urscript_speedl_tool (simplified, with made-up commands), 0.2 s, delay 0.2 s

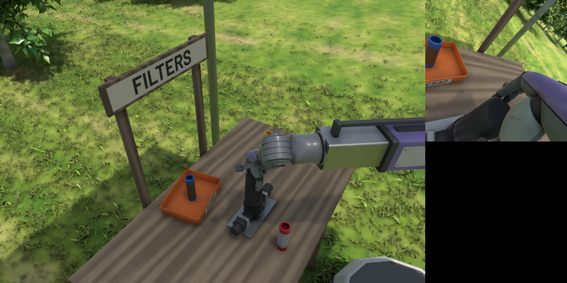R 95 665 645, 1 100 0, -17 1 98, 59, tips 15 10 122, 24 84 123, 6 85 123, -8 30 74, -17 31 65. Base. Camera 1688, -3 62 78, 100 5 0

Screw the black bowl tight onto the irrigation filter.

speedl(in_tool([-0.001, -0.002, 0.000, 0.00, 0.01, -2.08]), a=5)
rq_move(97)
set_thumb([0.000, 0.000, 0.000])
set_index([0.000, 0.000, 0.000])
set_middle([0.000, 0.000, 0.000])
set_ring([0.001, 0.003, 0.007])
set_little([0.002, -0.001, 0.006])
set_base([0.000, 0.000, 0.00])
